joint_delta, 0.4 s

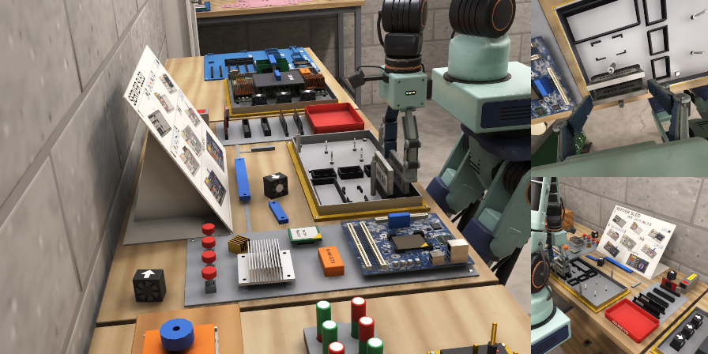R joints -29 23 21 123 -14 36 59, 302 289 60, 0 0 -100, 0 -100 0, 112. Torso joints 371. Base. Camera 638 1328 511, -7 -91 -40, -99 10 -6

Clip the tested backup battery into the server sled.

R510474512482520542483500 B500500500
